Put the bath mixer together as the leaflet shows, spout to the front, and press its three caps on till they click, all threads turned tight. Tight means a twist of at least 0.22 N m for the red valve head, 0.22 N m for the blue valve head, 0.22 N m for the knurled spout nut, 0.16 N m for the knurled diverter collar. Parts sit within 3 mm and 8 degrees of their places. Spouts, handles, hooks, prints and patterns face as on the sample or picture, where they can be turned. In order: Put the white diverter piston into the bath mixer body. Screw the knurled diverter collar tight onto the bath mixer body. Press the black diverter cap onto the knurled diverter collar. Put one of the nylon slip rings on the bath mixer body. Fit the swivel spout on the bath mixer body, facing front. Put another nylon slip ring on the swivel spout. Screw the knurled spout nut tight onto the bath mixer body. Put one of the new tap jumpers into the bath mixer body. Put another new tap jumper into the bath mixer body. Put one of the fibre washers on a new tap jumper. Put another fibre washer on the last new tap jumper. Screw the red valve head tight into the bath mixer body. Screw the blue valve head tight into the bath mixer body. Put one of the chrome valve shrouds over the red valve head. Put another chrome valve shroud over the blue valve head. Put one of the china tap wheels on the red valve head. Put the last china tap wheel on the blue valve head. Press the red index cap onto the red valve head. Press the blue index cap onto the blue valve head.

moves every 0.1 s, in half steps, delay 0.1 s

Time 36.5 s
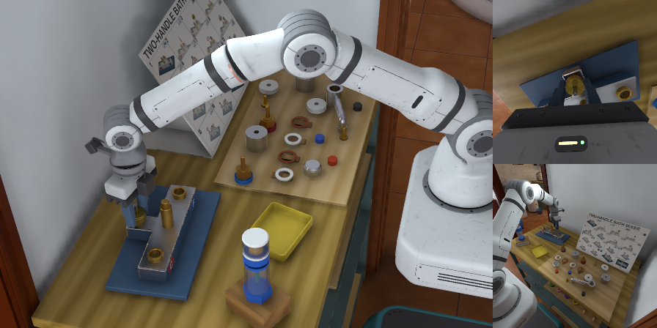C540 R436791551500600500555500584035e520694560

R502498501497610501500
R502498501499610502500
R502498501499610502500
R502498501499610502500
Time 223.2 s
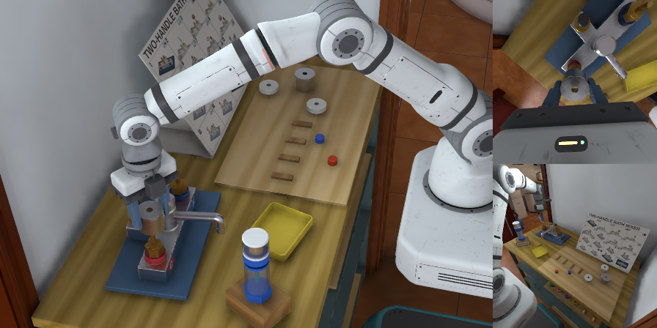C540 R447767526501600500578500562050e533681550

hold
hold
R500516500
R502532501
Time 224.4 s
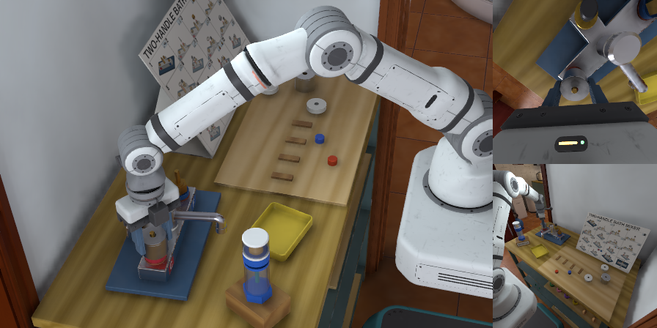C540 R447785526500600500578500562050e528686549

R502514501
hold
R501500498
hold
R501500498500500500512
hold
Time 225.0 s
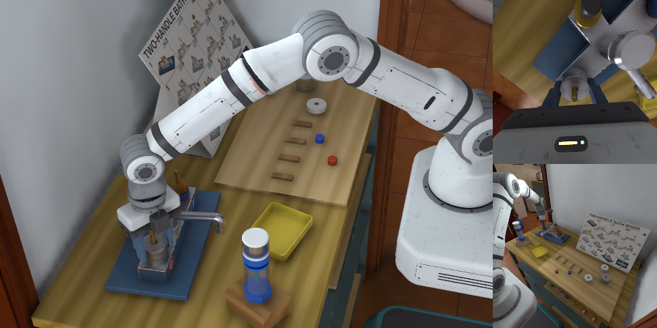C540 R447789526500600500578500562050e527688548

hold
hold
hold
hold
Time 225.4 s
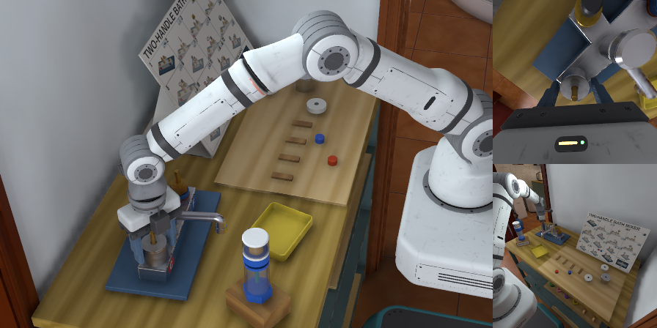C540 R447789526500600500578500562062e527688548

R500496500
R500472500
R502442501
R503408504
R507394513500500500503
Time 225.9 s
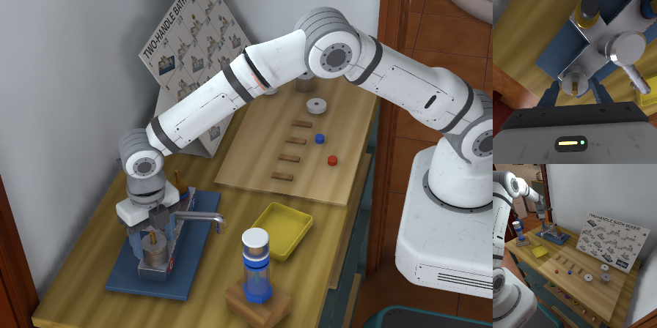C540 R447783526500600500578500562062e529685549

R522408547
R541438579
R553474602
R557500609501498498500
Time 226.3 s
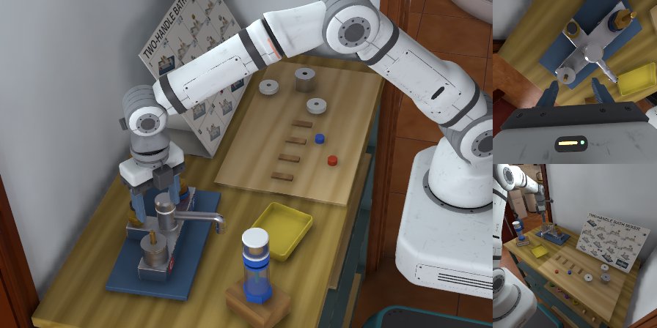C540 R452765534500600500578500562065e537675554

R557516611
R557518611
R557518611
R558518610
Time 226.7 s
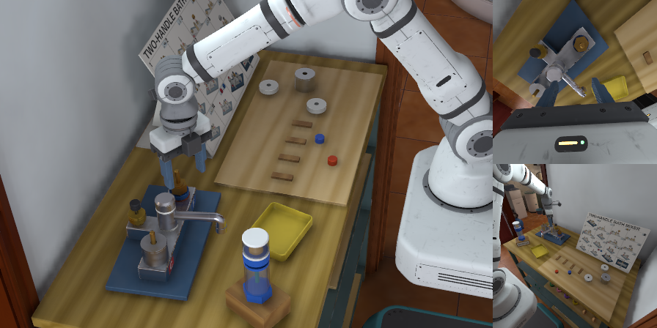C540 R463767557500600499578500563065e546667565

R557518611
R557518611
R557518611
R557518611
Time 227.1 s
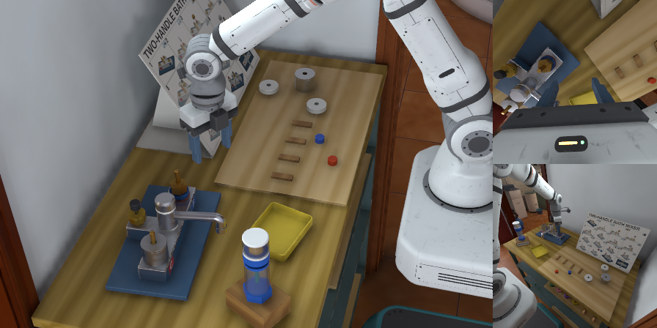C540 R475771580500600499578500563065e554662574

R557518611502498501500
R557518611
R558518610
R557518611501500498500
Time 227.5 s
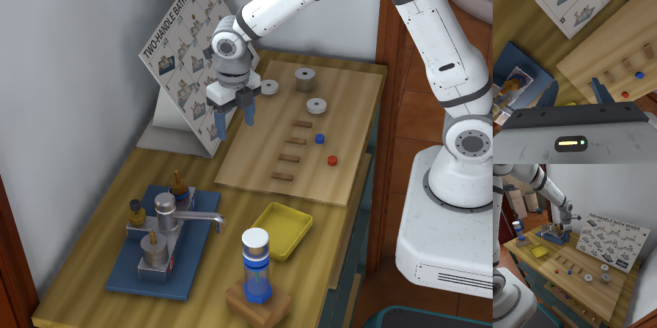C540 R487775603499600499577501564065e559660582

R557518611
R557520611
R557520611
R557518611
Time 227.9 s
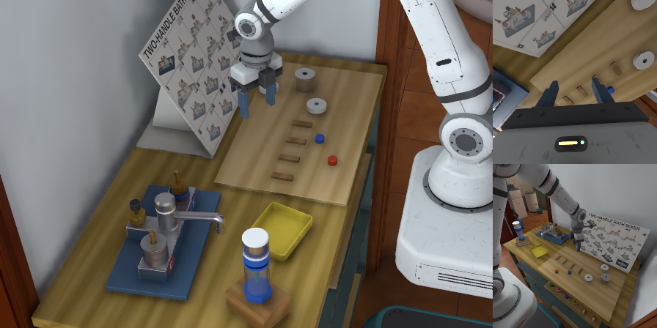C540 R499779626500600499577501564065e562661592

R557518611
R557518611
R557518611
R555518612503498499500
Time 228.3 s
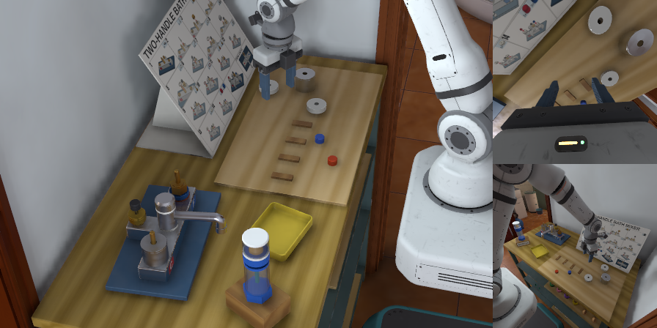C540 R511782649500600499577501564065e565663603

R556518611
R554516605
R544514586
R532510561
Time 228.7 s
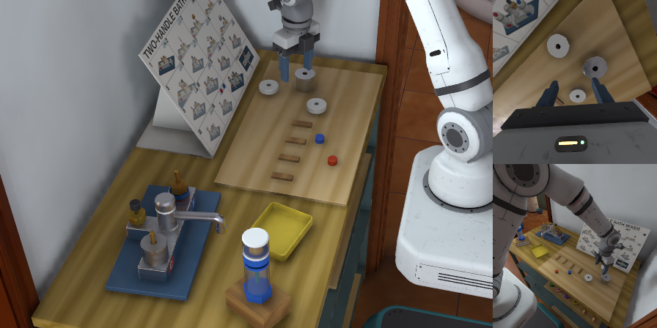C540 R522786671500600500577500564065e567668615

R517504532
hold
hold
hold
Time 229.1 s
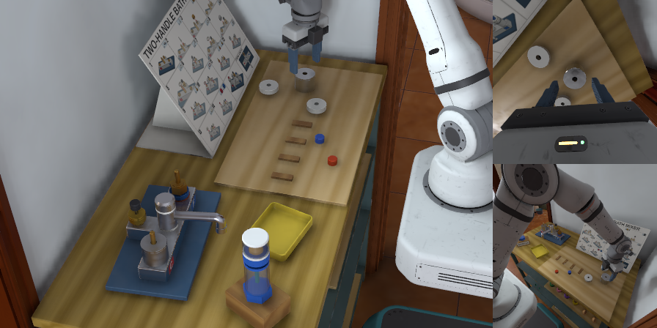C540 R527788680500600500577500564065e568670620

hold
R500524500
R500546500
R500556500
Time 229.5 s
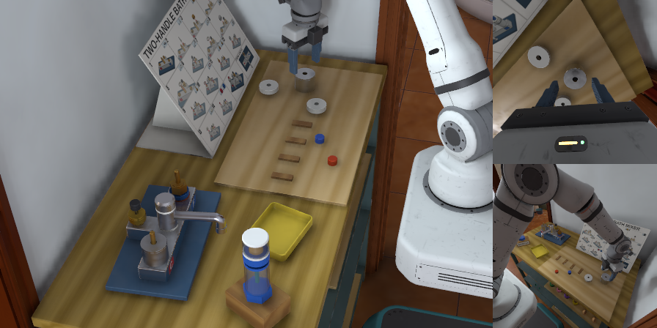C540 R527789679500600500577500564065e568671621

R500548500
R501528498
R500510500
R500500500
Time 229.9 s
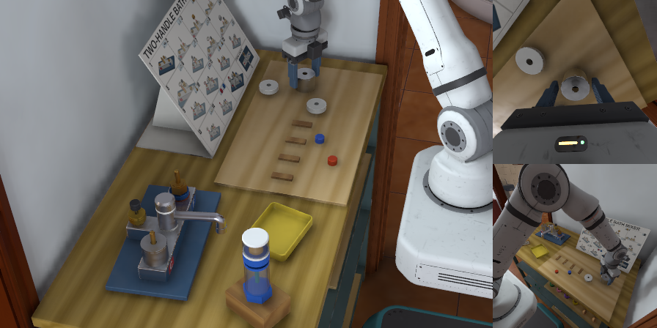C540 R527798679500600500577500564065e565675625

hold
R500500500500500500479
hold
hold
hold
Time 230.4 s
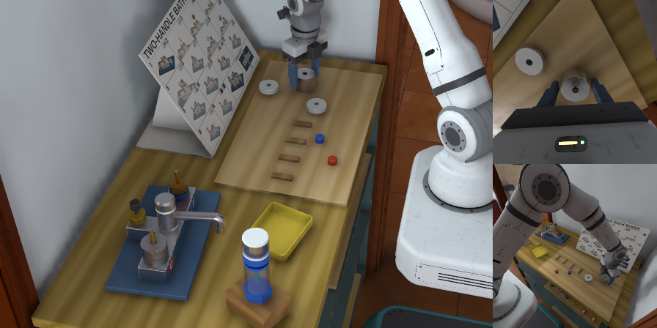C540 R527799679500600500577500564059e565675625

hold
hold
R501496498500500500492
R497474494
R489452483
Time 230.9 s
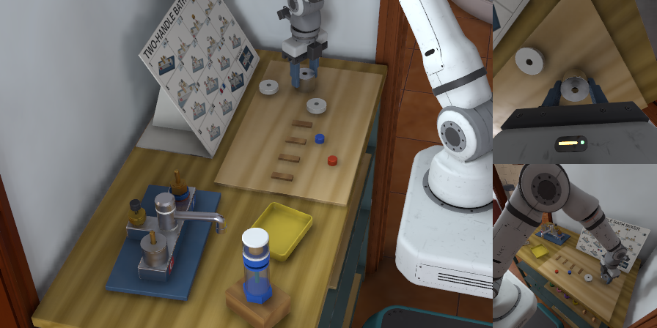C540 R527798679500600500577500564051e565675625

R470440454
R452446426
R437456406
R434466400
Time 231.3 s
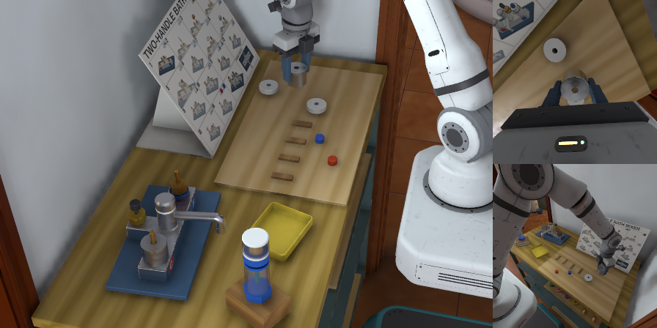C540 R519787668500600501577499564050e566669616

R435470398
R435472398
R435472398
R433472397
